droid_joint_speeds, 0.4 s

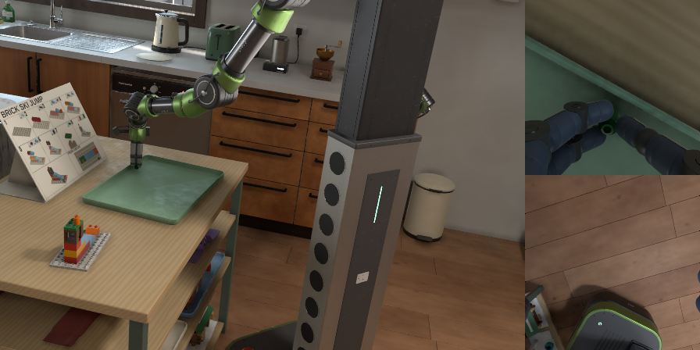R joints 67 4 89 40 -96 81, 307 -570 98, 4 -6 -100, -83 -56 0, 126, tips 0 -75 146, 12 74 147, -12 74 147. L joints 22 25 49 37 -51 115, 620 384 35, 0 0 -100, 91 -42 0, 4, tips 0 11 144, 12 -8 146, -12 -12 146. Torso joints 771. Base. Camera -1173 1130 814, 75 -54 -38, -54 -83 12

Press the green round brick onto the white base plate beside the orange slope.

[0.00, 0.00, 0.00, 0.00, 0.00, 0.00, 0.00, 0.000, 0.000, 0.000, 0.000, 0.000, 0.000, 0.000, 0.000, 0.000, 0.36, -0.78, 1.21, 0.31, -0.07, -0.55, 1.00, 0.000, 0.000, 0.000, 0.000, 0.000, 0.000, 0.000, 0.000, 0.000, 0.000, 0.000, 0.000, 0.000]
